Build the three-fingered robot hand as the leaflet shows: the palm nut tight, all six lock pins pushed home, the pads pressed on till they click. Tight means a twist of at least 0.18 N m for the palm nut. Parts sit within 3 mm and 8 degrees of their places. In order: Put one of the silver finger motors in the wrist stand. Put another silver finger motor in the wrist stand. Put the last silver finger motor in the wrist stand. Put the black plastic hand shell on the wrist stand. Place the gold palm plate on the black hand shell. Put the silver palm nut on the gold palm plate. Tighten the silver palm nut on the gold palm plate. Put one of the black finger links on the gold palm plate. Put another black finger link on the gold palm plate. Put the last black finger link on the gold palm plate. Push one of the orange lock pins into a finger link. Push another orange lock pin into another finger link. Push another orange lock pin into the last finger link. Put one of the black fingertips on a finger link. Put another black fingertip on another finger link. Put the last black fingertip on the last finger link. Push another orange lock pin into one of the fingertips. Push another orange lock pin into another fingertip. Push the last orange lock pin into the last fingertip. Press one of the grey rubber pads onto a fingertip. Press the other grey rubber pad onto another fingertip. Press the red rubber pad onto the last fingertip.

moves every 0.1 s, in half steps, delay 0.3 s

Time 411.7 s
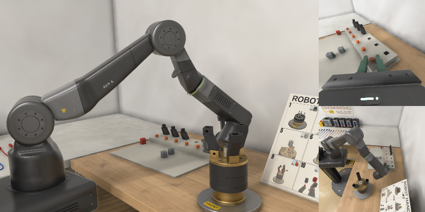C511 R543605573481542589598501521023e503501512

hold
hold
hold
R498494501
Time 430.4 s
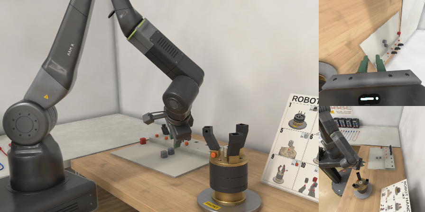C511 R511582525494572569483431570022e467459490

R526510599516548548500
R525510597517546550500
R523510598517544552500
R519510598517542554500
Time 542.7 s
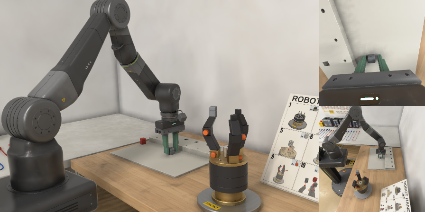C511 R507612584500600500420500440034e461480550

hold
R499490498
R499476498
R503458487
R508444471500502500500
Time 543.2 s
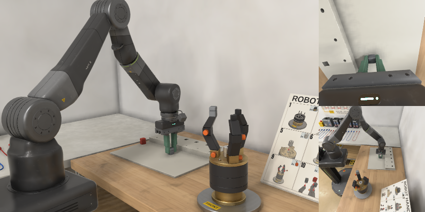C511 R507612584500600500420500440020e460480550

R516432447500506500500
R525428422500510500500
R530428406501512502500
R534430400499512503500
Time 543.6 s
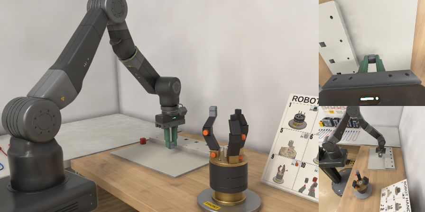C511 R508602580500600500419500441020e458472542

R535430397498514501500
R532432396497514499500
R532432396500514500500
R534432395500516500500
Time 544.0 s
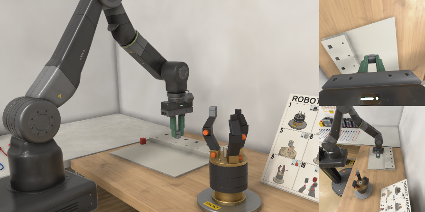C511 R514588562499600501415500448020e457464529

R534432395500516500500
R533432398498514501500
R533430398498514501500
R533432398499516498500
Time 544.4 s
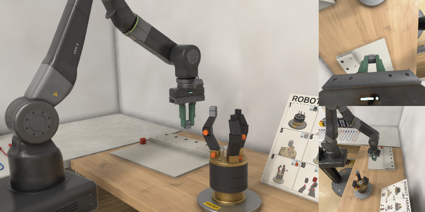C511 R522573539499600501409500458020e455456514

R533432398499516498500
R532432396500514500500
R533432398500514500500
R533432398498514501500
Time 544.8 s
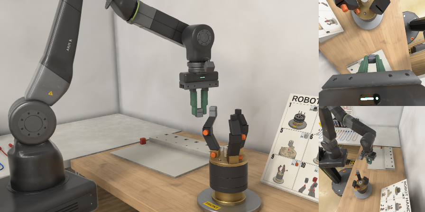C511 R530557514500600502405500470020e451452499

R531434399498512501500
R530436401500512500500
R527446412499510498500
R522462428499506498500
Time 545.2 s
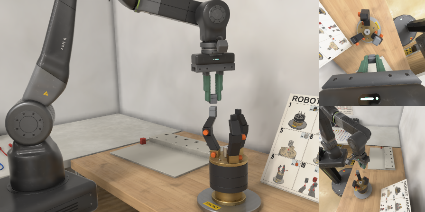C511 R538542492499600502402500480020e452451491

R517484449500504500500
R510508468
R503532485
R500554496
